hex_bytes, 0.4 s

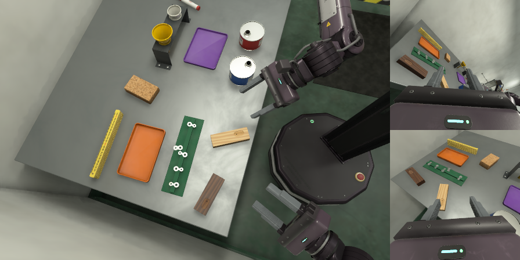R 102 642 298, -74 64 -20, -33 -9 94, 72. L 108 577 29, -75 7 66, 39 -75 53, 56. Camera 764, -8 94 32, 100 9 0

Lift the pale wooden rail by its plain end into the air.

66F5619B878669A9A258770065999E869A732CA7E0
